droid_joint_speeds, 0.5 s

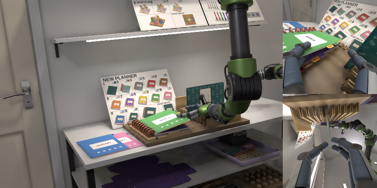R joints 29 8 75 -99 80 -12, 514 -203 946, -4 98 -21, -100 -4 2, 7, tips 0 -13 145, 12 12 146, -12 11 146. L joints -27 -21 86 45 32 65, 474 199 869, 82 55 -17, 57 -80 17, 96, tips 0 57 146, 12 -56 147, -12 -56 146. Torso joints 697. Base. Camera -796 1016 1295, 89 -41 -21, -43 -90 -8

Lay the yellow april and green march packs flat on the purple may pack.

[0.00, 0.00, 0.00, 0.00, 0.00, 0.00, 0.94, 0.000, 0.000, 0.000, 0.000, 0.000, 0.000, 0.000, 0.000, 0.000, -0.07, 0.01, -0.01, 0.11, 0.04, -0.10, 0.24, 0.000, 0.000, 0.000, 0.000, 0.000, 0.000, 0.000, 0.000, 0.000, 0.000, 0.000, 0.000, 0.000]
